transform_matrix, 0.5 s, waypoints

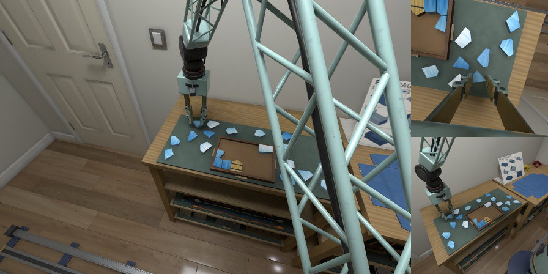R 704 440 75, 0 0 -100, -4 100 0, 42. Camera 57 230 674, 66 17 -73, 25 -97 0
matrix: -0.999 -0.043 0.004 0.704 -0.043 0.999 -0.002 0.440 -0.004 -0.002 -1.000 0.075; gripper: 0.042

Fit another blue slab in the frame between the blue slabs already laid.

matrix: -0.790 0.613 -0.001 0.626 0.613 0.790 -0.001 0.350 0.000 -0.001 -1.000 0.088; gripper: 0.036
